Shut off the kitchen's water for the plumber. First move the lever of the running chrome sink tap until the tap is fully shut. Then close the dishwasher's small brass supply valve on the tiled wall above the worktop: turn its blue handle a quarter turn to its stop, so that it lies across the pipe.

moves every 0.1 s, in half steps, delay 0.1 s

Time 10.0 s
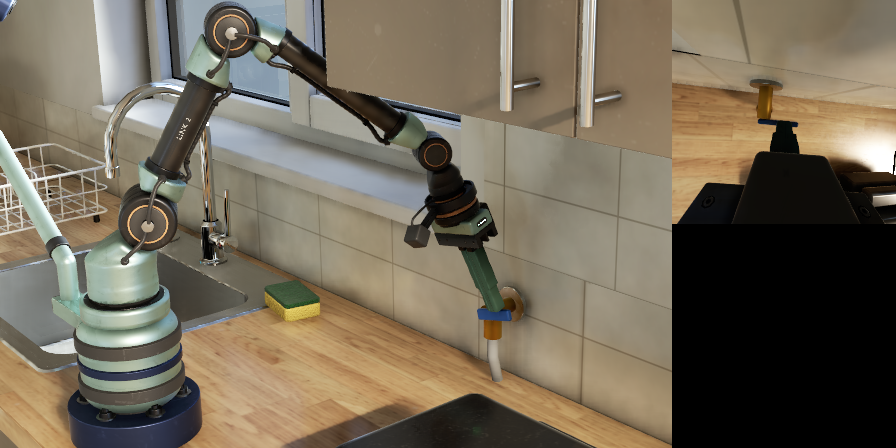C517 R549646607536593505559481422000

R504518493
R501514496
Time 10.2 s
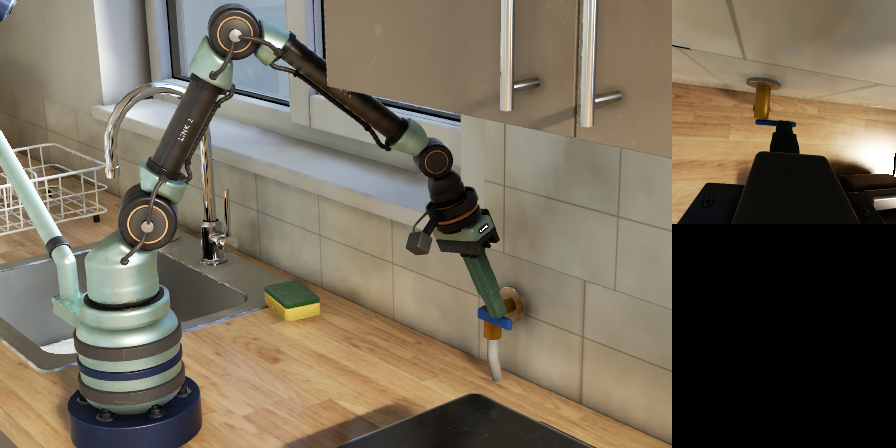C517 R549647607537593505559480422000

R501514496
hold
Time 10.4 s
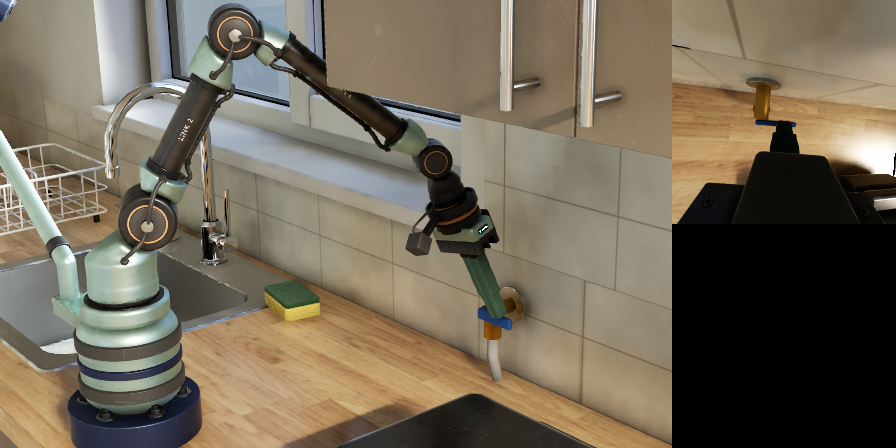C517 R549647607538593505559480422000

hold
R497492493
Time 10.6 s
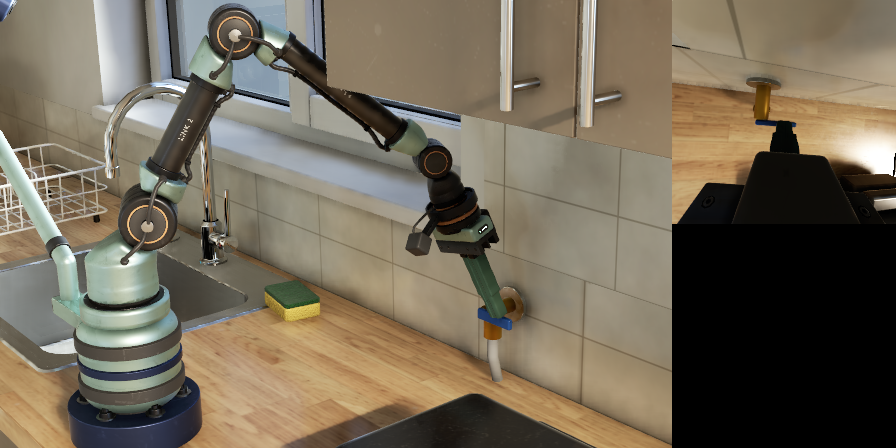C517 R549647607538593505559480422000

R487470491500500502540
R469446492500500500540
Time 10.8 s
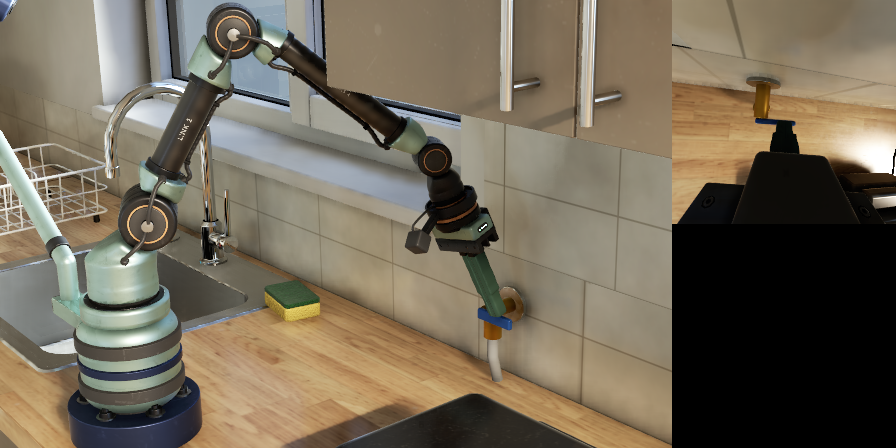C517 R548644606537593505559480422006

R451436490500500500540
R441446490500500500540
